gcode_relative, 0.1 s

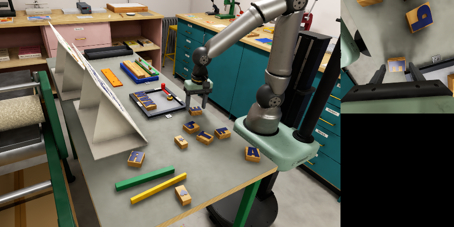R 338 -136 34, 0 0 -100, 97 -24 0, 64. Base. Camera 891 556 556, -44 -72 -54, -87 50 5

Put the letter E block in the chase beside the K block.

G91 G1 X-0.2 Y-0.1 Z-0.9
